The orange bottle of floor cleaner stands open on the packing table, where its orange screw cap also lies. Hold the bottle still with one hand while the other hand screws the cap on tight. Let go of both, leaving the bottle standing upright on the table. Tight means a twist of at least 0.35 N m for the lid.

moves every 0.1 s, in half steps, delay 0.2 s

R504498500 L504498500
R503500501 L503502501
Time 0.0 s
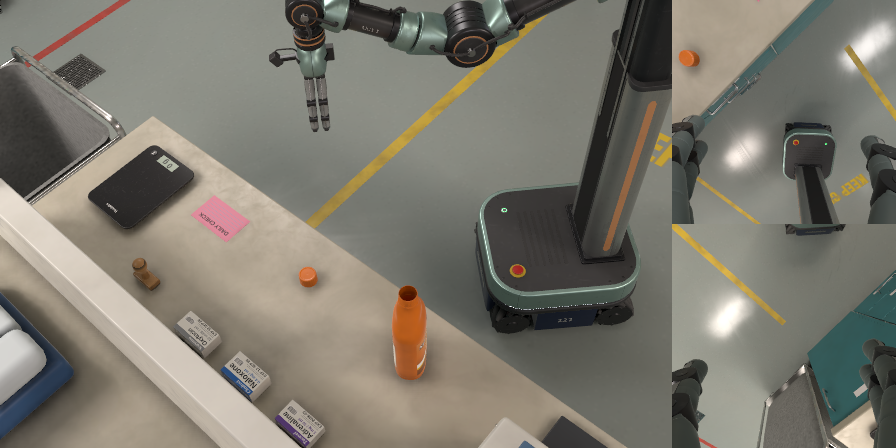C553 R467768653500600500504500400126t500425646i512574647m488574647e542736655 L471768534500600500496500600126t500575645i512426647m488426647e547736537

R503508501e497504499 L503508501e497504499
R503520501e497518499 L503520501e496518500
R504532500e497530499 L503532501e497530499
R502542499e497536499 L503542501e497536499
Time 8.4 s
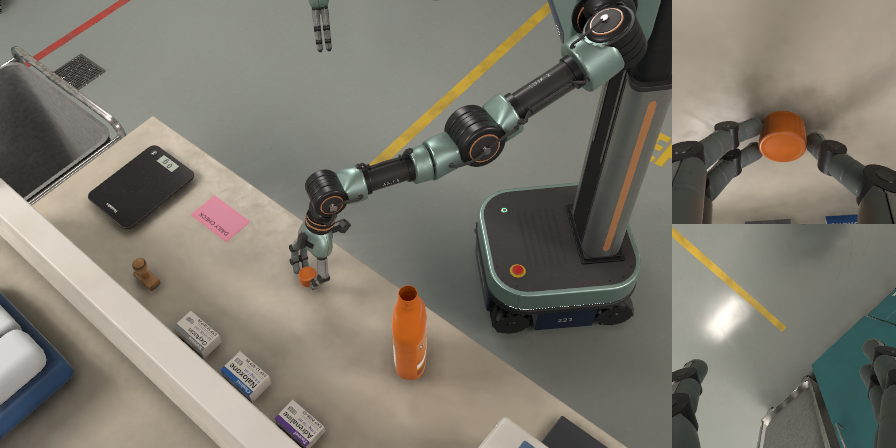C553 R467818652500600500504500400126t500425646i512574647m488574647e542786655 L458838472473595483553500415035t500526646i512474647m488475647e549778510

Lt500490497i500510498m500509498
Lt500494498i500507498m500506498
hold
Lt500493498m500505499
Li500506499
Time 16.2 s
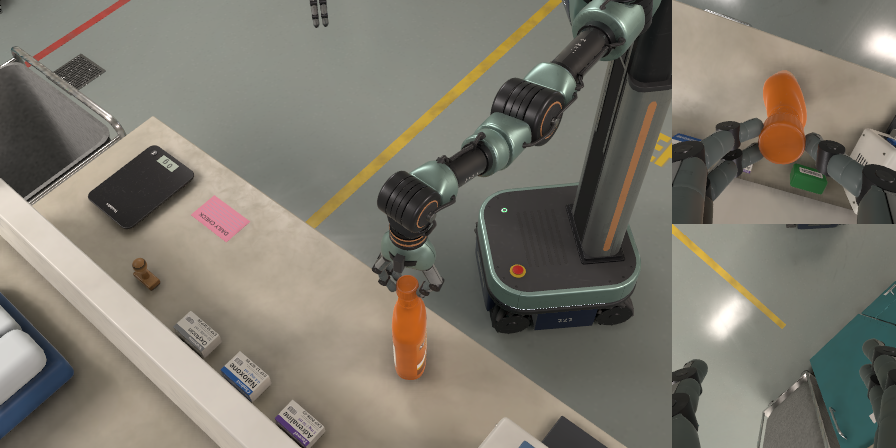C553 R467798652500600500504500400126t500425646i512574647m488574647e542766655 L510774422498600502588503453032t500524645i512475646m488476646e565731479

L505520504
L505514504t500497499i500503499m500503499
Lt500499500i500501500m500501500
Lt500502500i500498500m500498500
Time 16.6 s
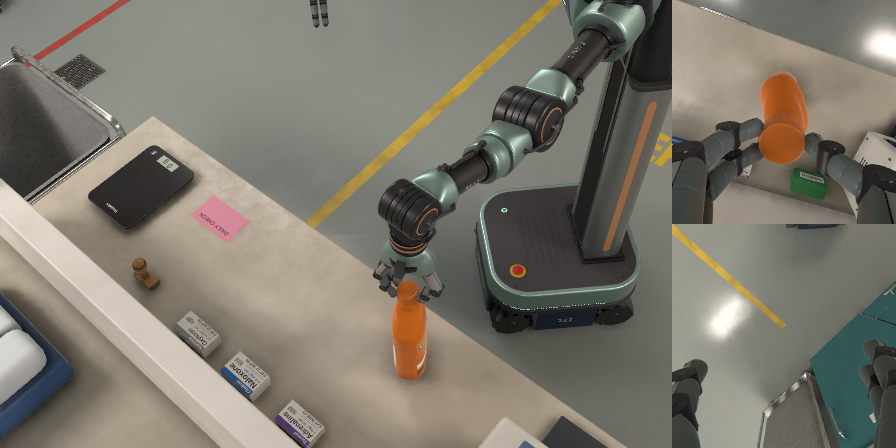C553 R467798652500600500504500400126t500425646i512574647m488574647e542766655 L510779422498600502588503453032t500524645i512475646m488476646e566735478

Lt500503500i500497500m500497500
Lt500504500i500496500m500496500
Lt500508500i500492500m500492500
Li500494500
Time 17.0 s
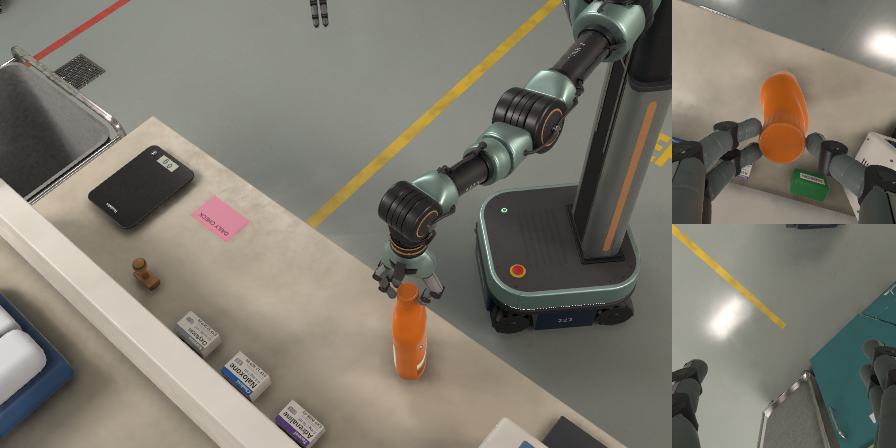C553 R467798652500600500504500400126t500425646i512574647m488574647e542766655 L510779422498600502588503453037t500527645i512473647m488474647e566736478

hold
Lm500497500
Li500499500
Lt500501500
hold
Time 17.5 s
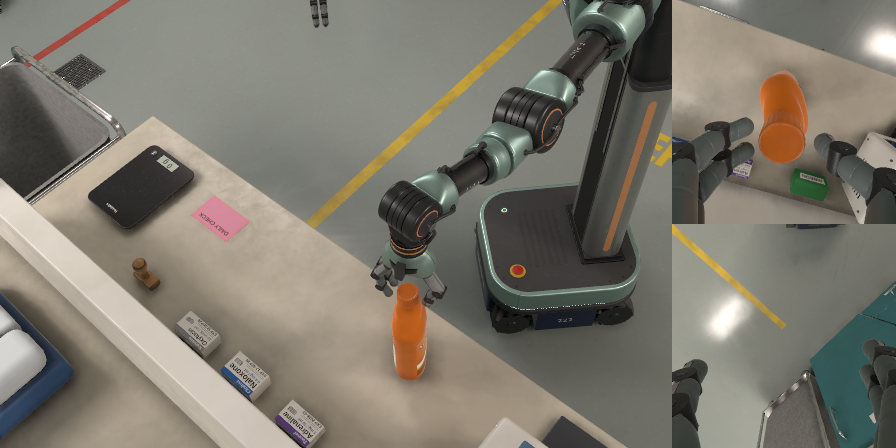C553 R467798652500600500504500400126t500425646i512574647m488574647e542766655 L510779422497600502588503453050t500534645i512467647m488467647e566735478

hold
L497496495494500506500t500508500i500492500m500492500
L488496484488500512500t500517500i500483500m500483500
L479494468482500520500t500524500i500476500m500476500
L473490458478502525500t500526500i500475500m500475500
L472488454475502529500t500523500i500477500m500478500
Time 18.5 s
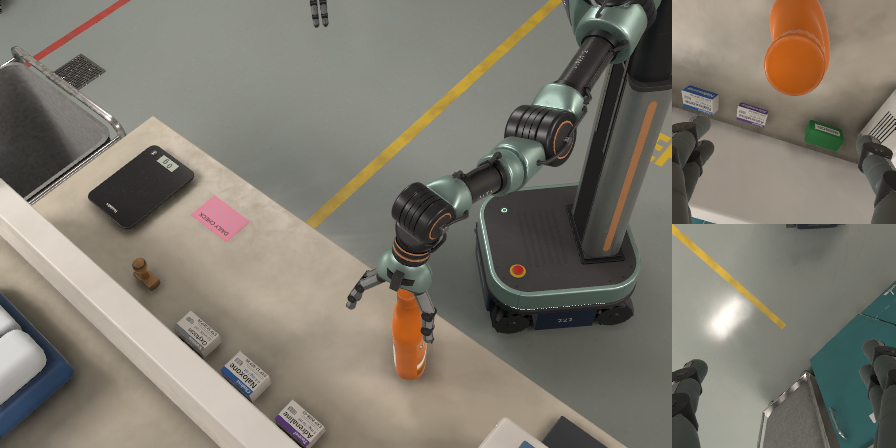C553 R467798652500600500504500400126t500425646i512574647m488574647e542766655 L501777408473594479586514450126t500573646i512430647m488430647e571743475

L496484454471504529500
L500482456470504527500m500499500
L502480460470506527500
L504480463470506527500
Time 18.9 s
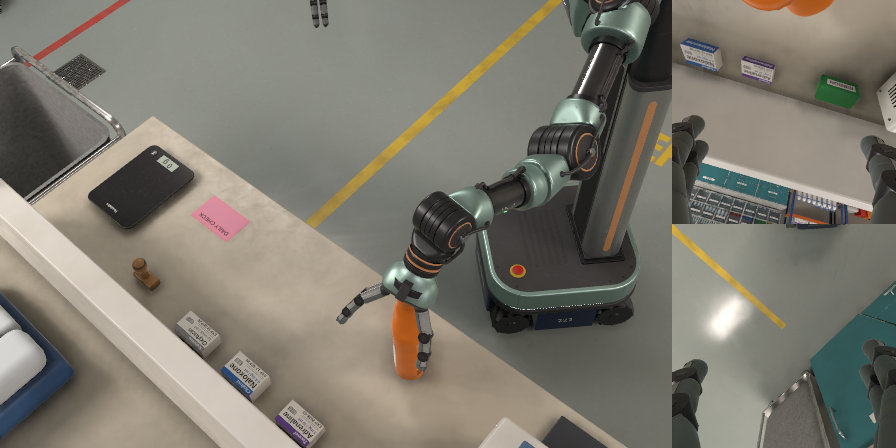C553 R467798652500600500504500400126t500425646i512574647m488574647e542766655 L498775397455581462581519444126t500575645i512426646m488427646e582749471

L506480466470506527500
L507482468470504527500
L507484473471506526500
L507486480471508526500
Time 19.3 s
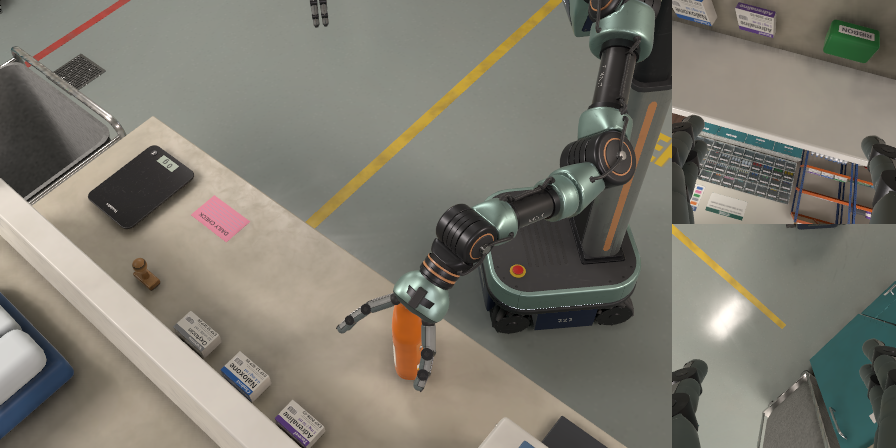C553 R467798652500600500504500400126t500425646i512574647m488574647e542766656 L498771390441564450575521438126t500575645i512426646m488426647e595752466

L505488485471508529500
L504492495473512530500
L503494505475516529500
L505498516479520527500
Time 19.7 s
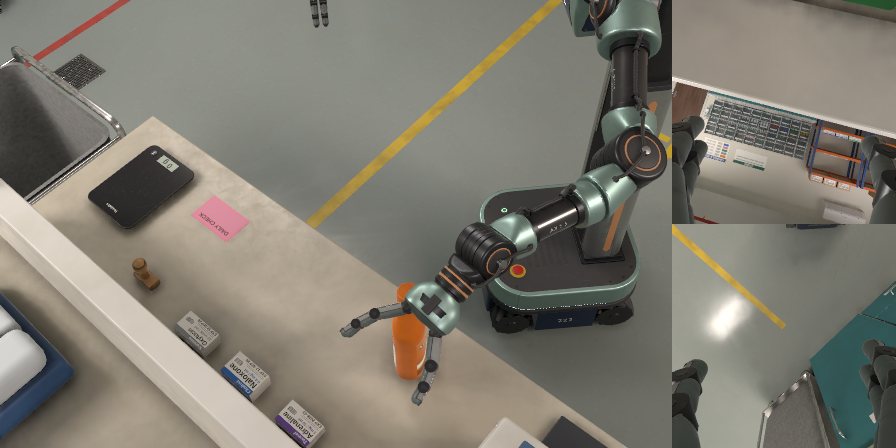C553 R467798652500600500504500400126t500425646i512574647m488574647e542766656 L498768384427537442567521429126t500575645i512426646m488426647e607750463

L505502525481524527500
L509500532483526526500
L512500540485528525500
L514500547490532522500
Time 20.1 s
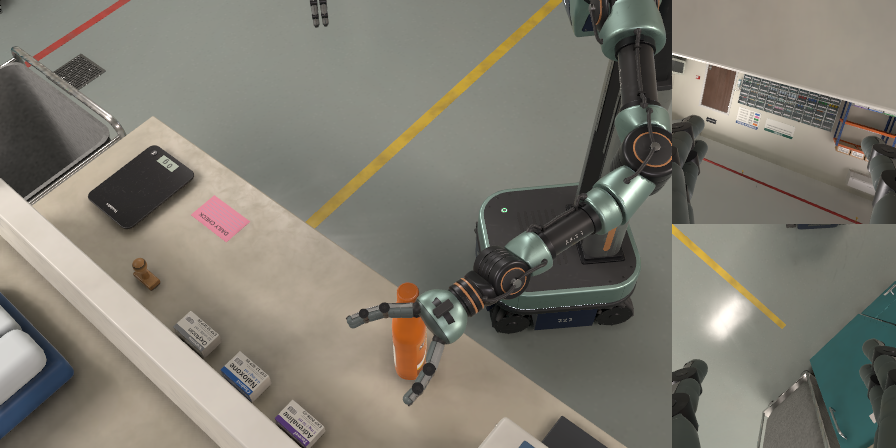C553 R467798652500600500504500400126t500425646i512574647m488574647e542766656 L498768387414514450552522417126t500575645i512426646m488426647e613748462

L517500553492536521500
L519496556494536517500
L520496560495538515500
L524498565495540512500
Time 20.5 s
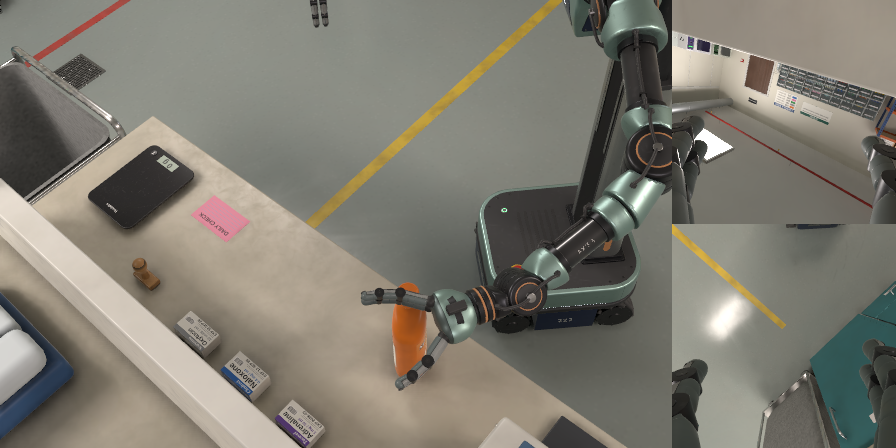C553 R467798652500600500504500400126t500425646i512574647m488574647e542766656 L500769396404497471528522406126t500575645i512426646m488426647e616749461

L528506567496540509500
L534524568492538507500
L536546569490536503500
L535570558487528501500
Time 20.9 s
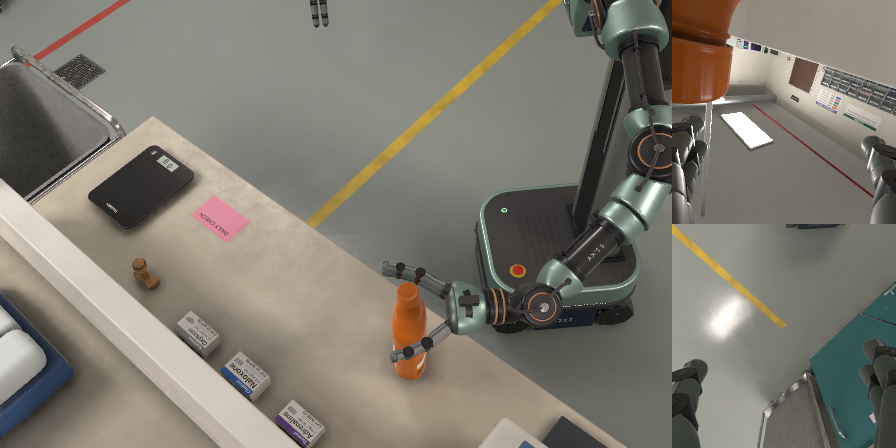C553 R467798652500600500504500400126t500425646i512574647m488574647e542766656 L505770409401489498500520402126t500575645i512426646m488426647e618749462

L532590546484520496500
L524602532483510494500
L516602523483504491500
L506592518486498492500
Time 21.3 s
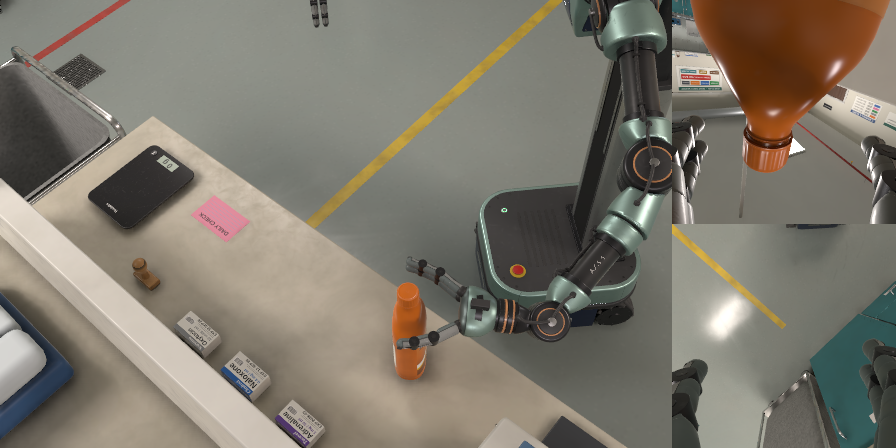C553 R467798652500600500504500400126t500425646i512574647m488574647e542766656 L511787420402491517482510402126t500575645i512426646m488426647e618760465

L500576512488496491500
L498556508489496493500
L496536505492496495500
L499516503
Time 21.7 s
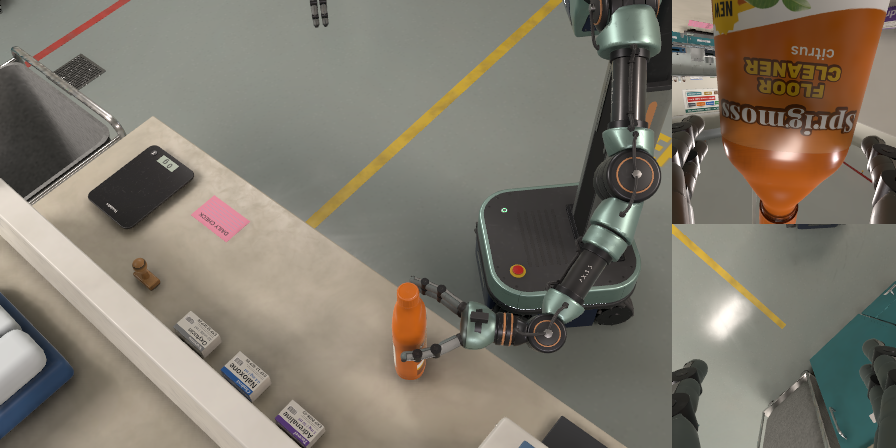C553 R467798652500600500504500400126t500425646i512574647m488574647e542766656 L512805423401498516484502401126t500575645i512426646m488426647e612771471

hold
hold
L502496503
L502496503t500495500i500505500m500504500
Lt500487500i500513500m500512500
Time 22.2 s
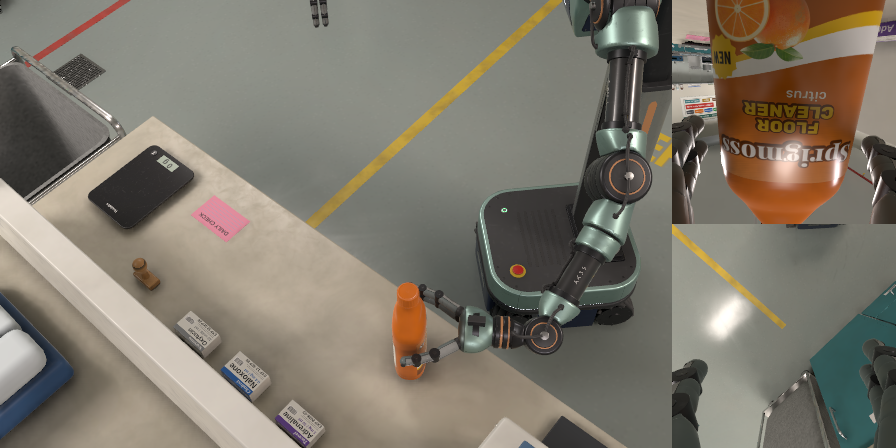C553 R467798652500600500504500400126t500425646i512574647m488574647e542766656 L511809423401499515485500401126t500575645i512426646m488426647e609773473

Lt500487500i500513500m500512500
Lt500489500i500512500m500511499
Lt500493500i500512500m500511499
Lt500495500i500511500m500511500
Lt500496500i500505500m500505500
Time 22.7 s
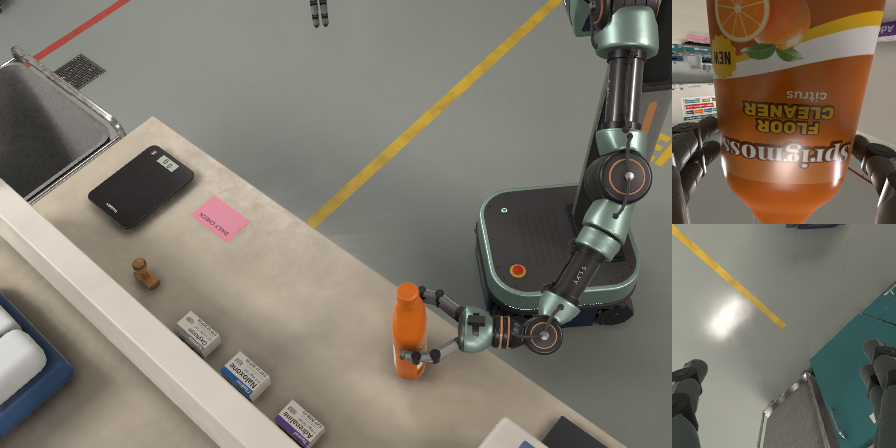C553 R467798652500600500504500400126t500425646i512574647m488574647e542766655 L511809423401499515485500401105t500562645i512440646m488439647e609773473

Lt500503501m500503501
Lt500492502i500510501m500510501
Lt500482502i500517500m500517500
Rt500504500i500496500m500496500 L500494504t500478501i500520500m500520500
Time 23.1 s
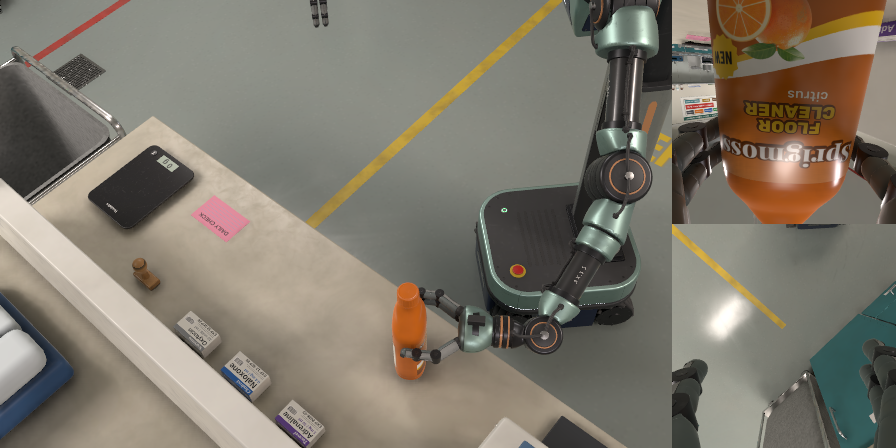C553 R467798652500600500504500400126t500425646i512574647m488574647e542766655 L511809423401499515485500401097t500559646i512446646m488446646e609773473

Rt500512500i500488500m500488500 L492486514500506500500t500478501i500523499m500523499
L480476528500512500500t500475499i500523499
Rt500510499i500490499m500490499 L461462551500520500500t500473499i500521499
Rt500507499i500490499m500490499 L450450572498526501500i500519499
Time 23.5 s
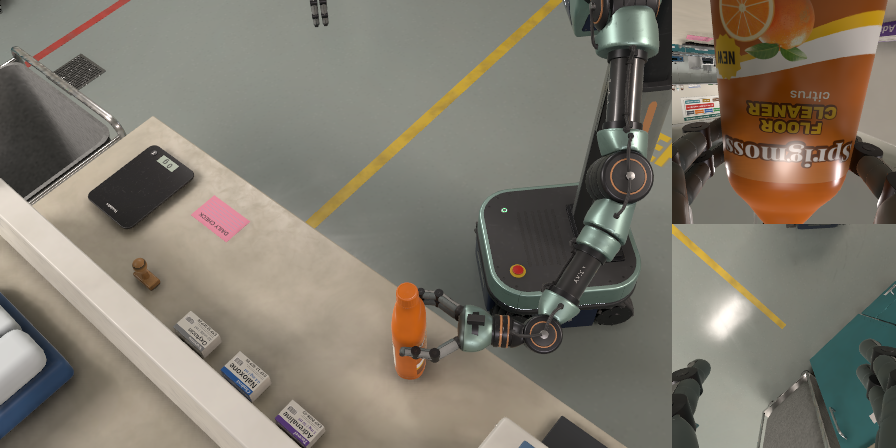C553 R467798652500600500504500400121t500430646i512569647m488569647e542766655 L511809424401500516484500401091t500558647i512450647m488450647e609773473

Rt500506500i500489500m500489500 L448444589499530503500
R505496504t500506500i500488500m500488500 L449454595501530502500
R500488488500494500500t500506500i500487500m500487500 L451466599500528500500
R493478472500486500500t500507500i500488500m500488500 L451478599500526500500
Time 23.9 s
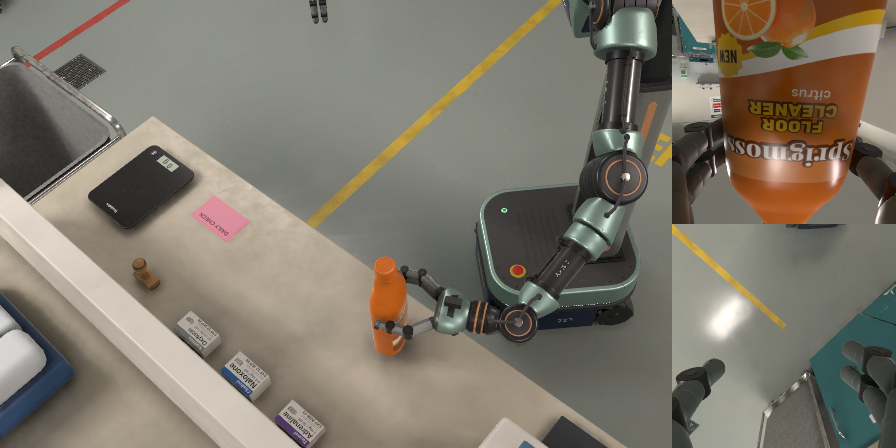C553 R467798652500600500504500400096t500441645i512555646m488555646e542766656 L501802436405500532468500405090t500558646i512451647m488451647e607772473

R490474467500474500500t500508500i500495500m500495500 L456486598500526500500
R492474470500466500500t500509500i500495500m500495500 L458490602500526500500
R494476474498462501500t500509500 L460492605498524501500
R494476474498460501500t500499500i500498500m500498500 L463494610498524501500
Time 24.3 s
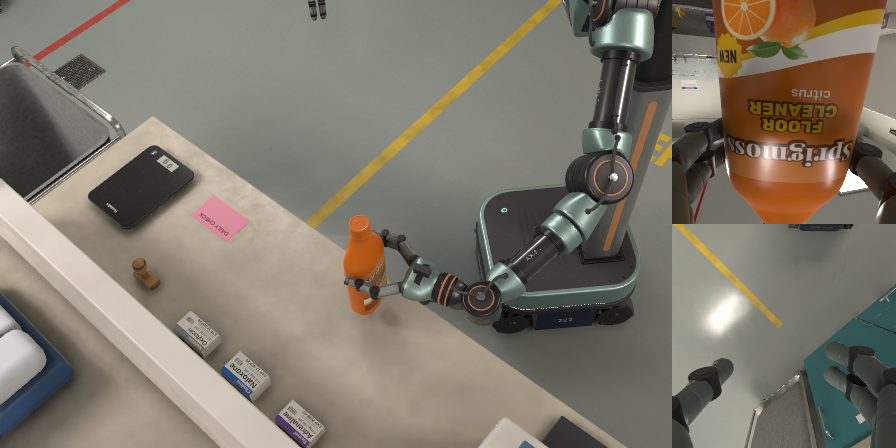C553 R465794647500600500513500401075t500449646i512542647m488542647e540762653 L490799456413500550450501413090t500558646i512451647m488451647e601775476

R495478475498460501500t500506500i500492500m500492500 L465496609498522501500
R494478474500460500500t500501500i500499500m500499500 L465496606500522500500
R494478474500460500500t500509499i500495499m500495499 L467498605501520502500
R494478471501460502500t500503500i500503500m500503500 L466500608501520502500
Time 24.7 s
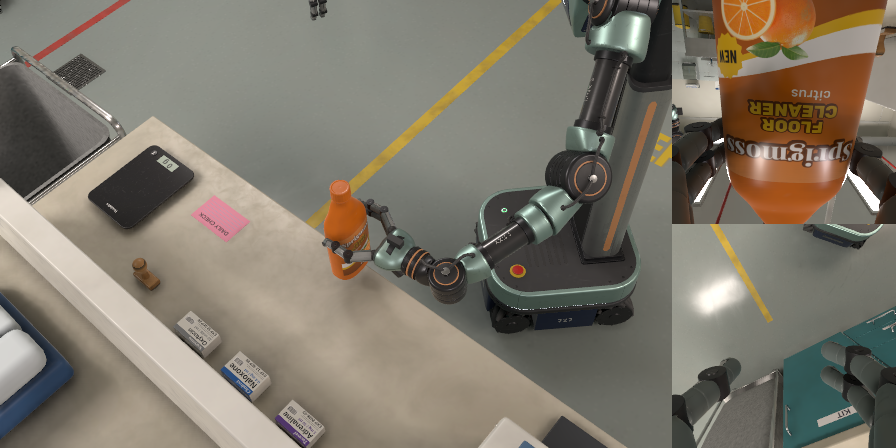C553 R463790641500600500540500408067t500455646i512538647m488538647e539756649 L482799478423500564436500423090t500558646i512451647m488451647e593780482

R497480472499460503500 L471504608500520500500
R498480473498460501500 L472504610500518500500
R500480472500460500500 L475508610500516500500
R502480471500462500500 L476510609498514501500
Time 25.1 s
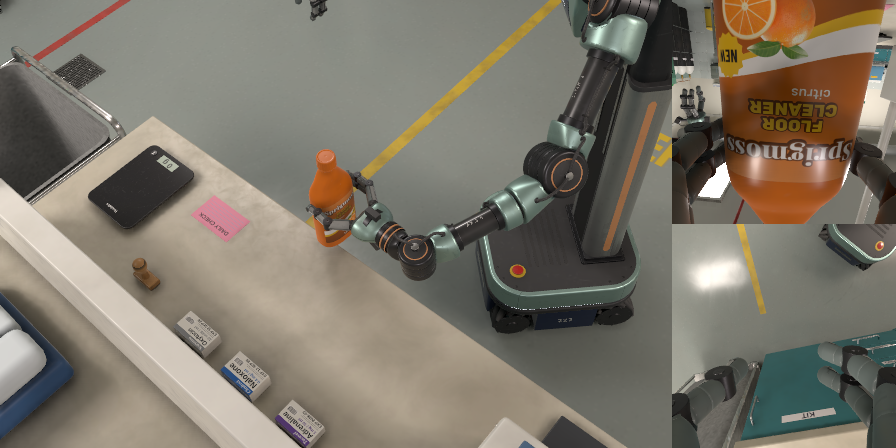C553 R461786635500600500564500423060t500460645i512537646m488537646e537750646 L475801499433500574426500433090t500558646i512451647m488451647e585784491

R504482472500462500500 L479514606498512501500
R505480469498460501500 L479516610500512500500
R505482469498460501500 L482518606500510500500
R507484468498460501500 L484518610500510500500
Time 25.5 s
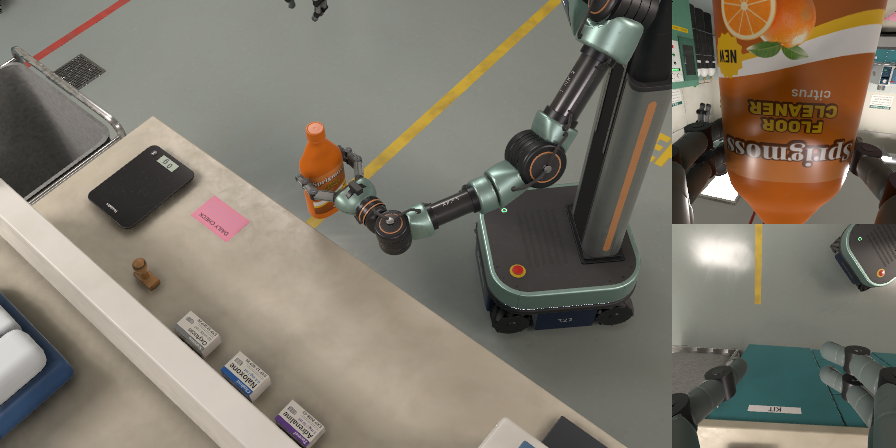C553 R459783628500600500583500444061t500460646i512539647m488539647e536744642 L469804522441500581419500441090t500558646i512451647m488451647e578787502

R510486471500462500500 L487516608498508501500
R513486467500460500500 L489516611500508500500
R512486470500462500500 L493514609500508500500
R514488469498462501500 L494514608500506500500
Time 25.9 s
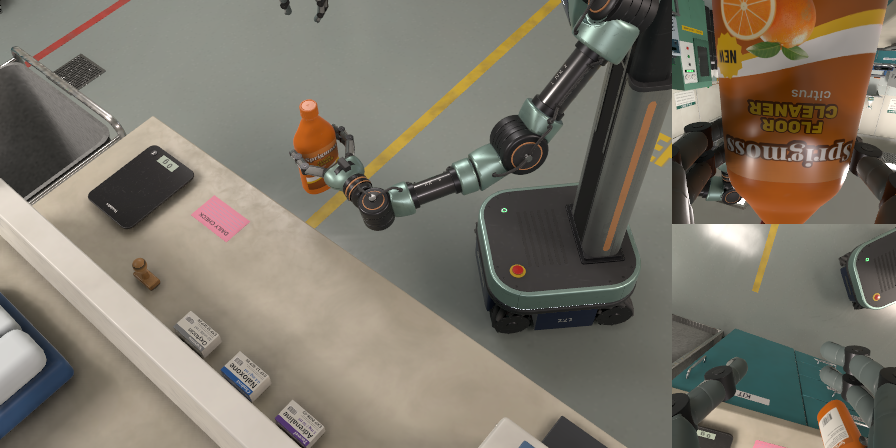C553 R460780621500600500595500470061t500460646i512539647m488539647e536739639 L465809544447500585415500447090t500558646i512451647m488451647e572789514

R516488467498464501500 L495514610498506501500
R518490468501468502500 L498510610
R517488469501478502500 L500508609500504500500
R518492471500488500500 L505508611500504500500
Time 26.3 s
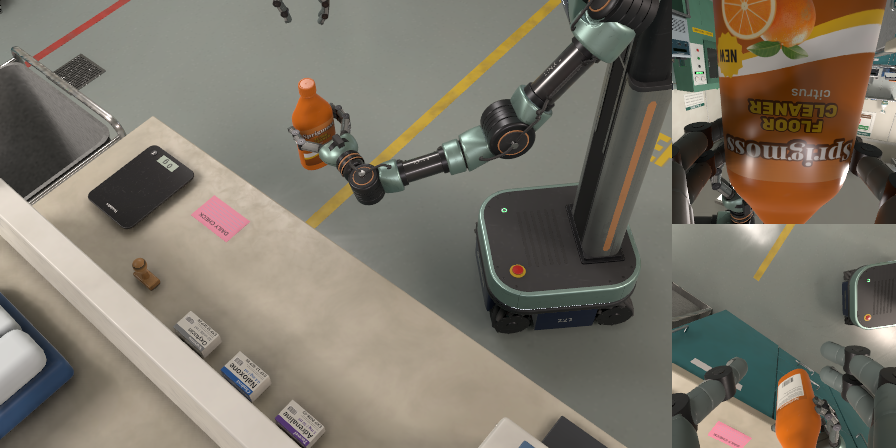C553 R461778614500600500600500497061t500460646i512539647m488539647e537736635 L463814566451500587413501451090t500558646i512451647m488451647e568790527

R513492483 L506504608500504500500
L507504605
L509502594500502500500
L509500578
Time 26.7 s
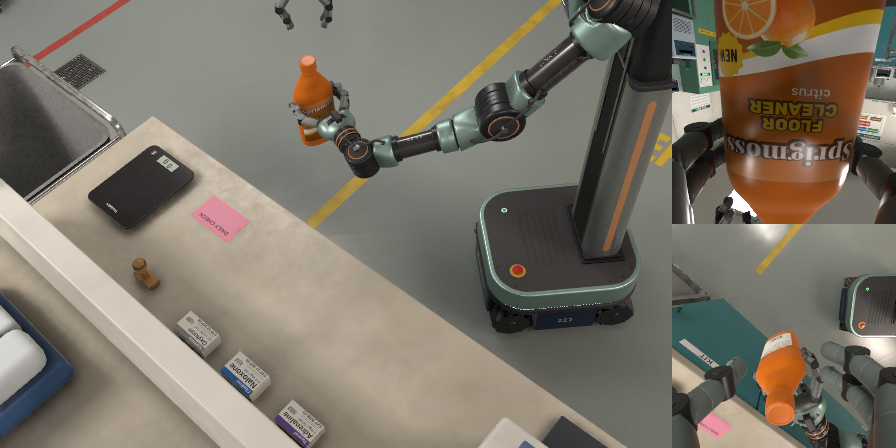C553 R462777608500600500600500508061t500460646i512539647m488539647e538734632 L463817588453500588412501453090t500558646i512451647m488451647e566790539

L508498556
L508494537
L506492518
hold
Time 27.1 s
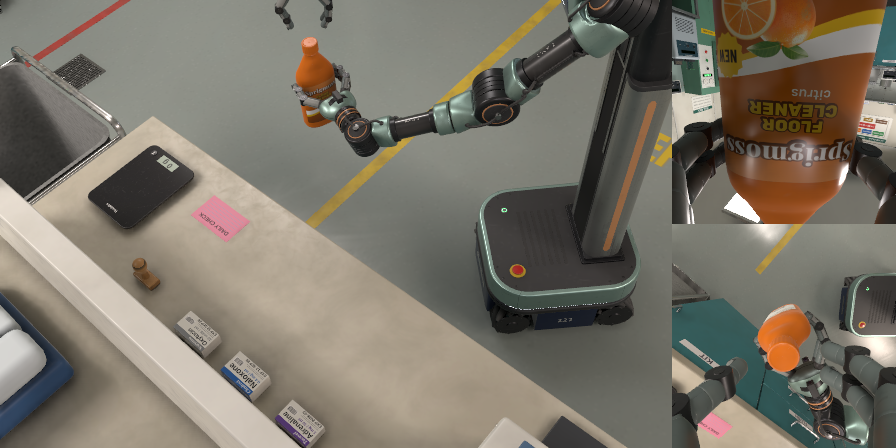C553 R462777608500600500600500508061t500460646i512539647m488539647e537734632 L464819604454500589411501454090t500558646i512451647m488451647e565789548

hold
hold
hold
hold
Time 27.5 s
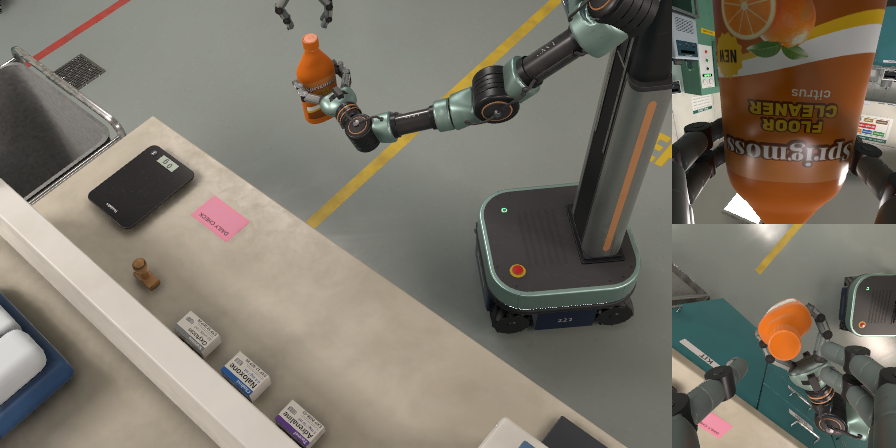C553 R462777608500600500600500508061t500460646i512539647m488539647e538734632 L464819608454500589411501454090t500558646i512451647m488451647e565788549

L506490499
L507490496
hold
L505492497
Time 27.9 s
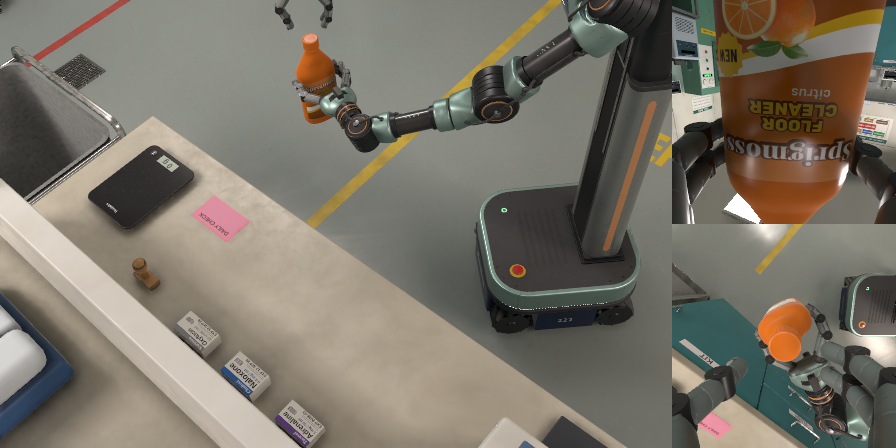C553 R462777608500600500600500508061t500460646i512539647m488539647e537734632 L464819607454500589411501454090t500558646i512451647m488451647e565789549

hold
hold
R511516498501498502500t500502500i500498500m500498500
R511536496t500505500i500495500m500495500
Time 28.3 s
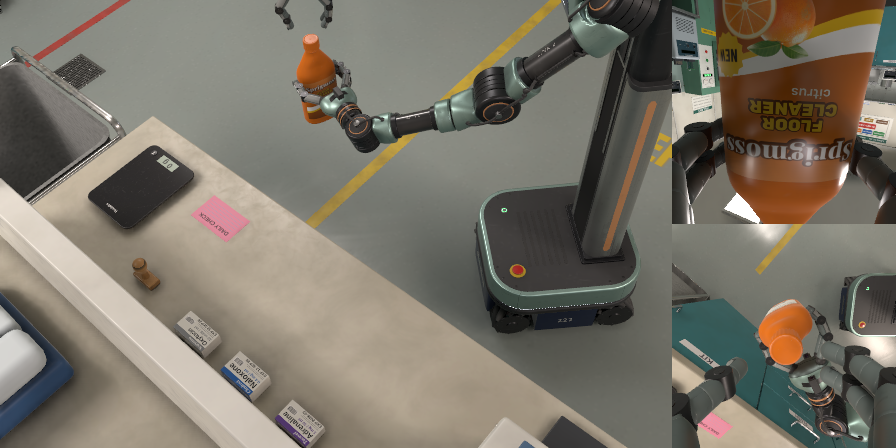C553 R462777608500600500600500508061t500460646i512539647m488539647e537734632 L464818607454500589411501454090t500558646i512451647m488451647e566789549

R512550493503500501500t500501500i500499500m500499500
R509546495t500506499i500495499m500495499
R508540498t500502500i500498500m500498500
R507530500t500506499i500496499m500496499
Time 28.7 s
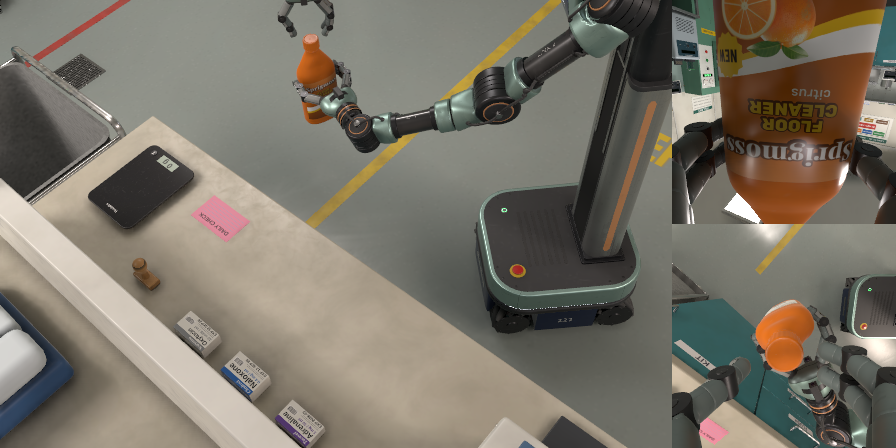C553 R463783607500600501600500508056t500463646i512536647m488536647e538739631 L464818607454500589411501454090t500558646i512451647m488451647e566789549

R508514502t500500501i500500501m500500501
Rt500499500
R508496502i500500501m500500501
Rt500504500i500496500m500496500
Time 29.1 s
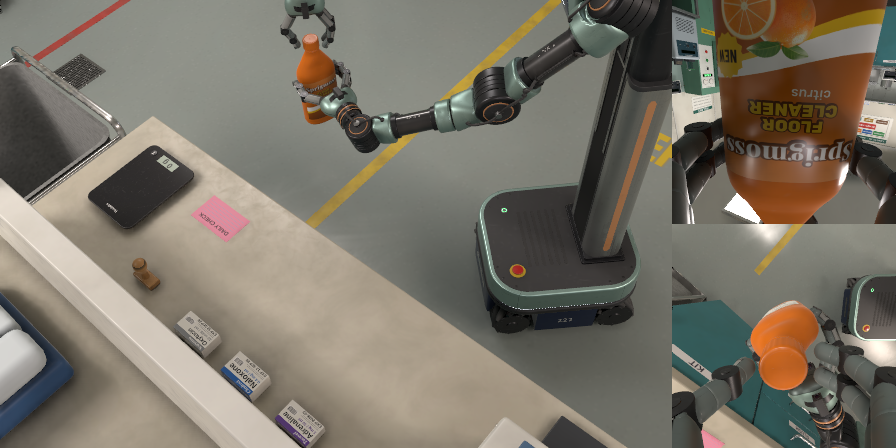C553 R463790606500600502600500508049t500467645i512533646m488533646e539741631 L464818607454500589411501454090t500558646i512451647m488451647e566789549

Rt500512500i500487500m500487500
hold
Rt500502499i500498499m500498499
Rt500507497i500495498m500495498
